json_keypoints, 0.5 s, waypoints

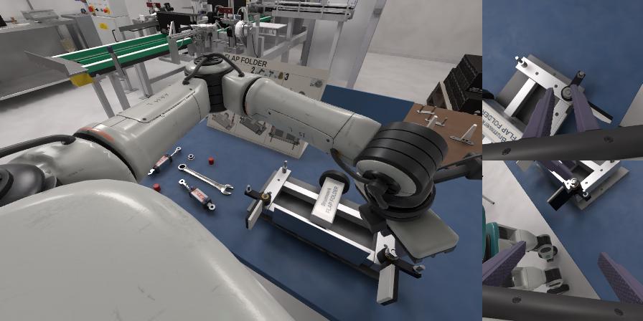R 384 -229 147, -10 65 -75, 80 -39 -45, 128. L 460 -7 116, 41 -27 -87, -55 -84 0, 29. Base. Camera 127 60 481, 50 54 -67, 73 -68 0
{"right": {"points": [395.8, -306.8, 236.7, 324.4, -199.5, 179.6, 443.5, -257.5, 113.6]}, "left": {"points": [410.9, 25.4, 220.5, 447.1, -27.8, 116.3, 473.8, 13.2, 116.1]}, "base": [0.0, 0.0, 0.000]}

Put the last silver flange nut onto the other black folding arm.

{"right": {"points": [395.8, -306.3, 236.9, 324.5, -199.0, 179.6, 443.5, -257.1, 113.7]}, "left": {"points": [379.1, 191.8, 229.4, 420.6, 148.7, 121.3, 434.4, 206.1, 119.9]}}
